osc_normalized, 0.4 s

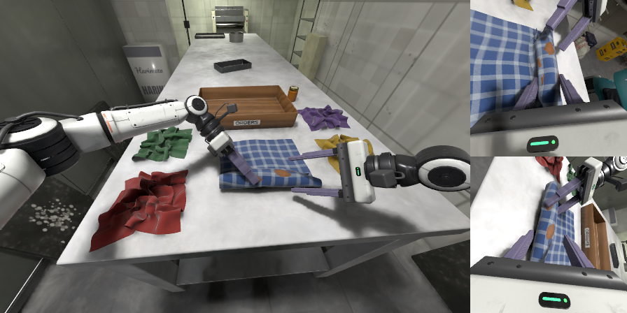R 436 -174 76, 45 64 -62, 78 5 62, 79. L 458 -53 41, -36 -64 -68, -85 -6 52, 55. Base. Head 0 45. Camera 152 0 431, 71 0 -71, 0 -100 0

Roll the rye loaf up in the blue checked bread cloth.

[0.004, 0.008, -0.016, -0.002, -0.062, 0.000, -0.19, 0.012, -0.001, 0.007, -0.022, 0.334, -0.001, 0.24, 0.000, 0.000, 0.000, 0.000, 0.000]
